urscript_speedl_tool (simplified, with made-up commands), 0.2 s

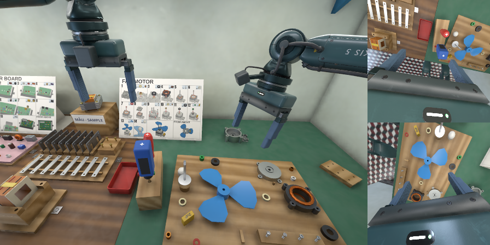R 178 246 336, -20 97 -11, -44 1 90, 94. L -183 148 350, 0 100 0, 100 0 -5, 110. Base. Camera 495, 0 54 84, 100 0 0

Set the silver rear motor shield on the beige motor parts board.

right: speedl(in_tool([-0.114, 0.141, 0.066, -0.33, 0.26, 1.26]), a=5)
right: rq_move(37)
left: speedl(in_tool([0.000, 0.000, 0.000, 0.00, 0.00, 0.00]), a=5)
left: rq_move(0)
set_base([0.000, 0.000, 0.00])
